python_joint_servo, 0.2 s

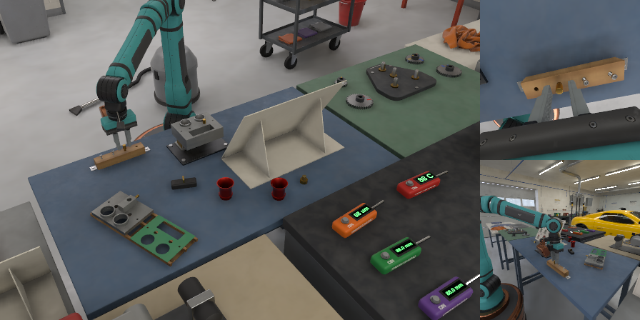R joints 23 -5 112 0 73 133, 549 -209 57, 0 0 -100, 40 -92 0, 28. Base. Camera 1912 -6 1030, -77 12 -62, 16 99 0
arm.servo_j([0.407, -0.092, 1.953, 0.004, 1.280, 2.326])
arm.gripper.move(0.028)
base.move(0.000, 0.000, 0.000)

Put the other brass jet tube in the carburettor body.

arm.servo_j([0.405, -0.091, 1.959, 0.003, 1.272, 2.327])
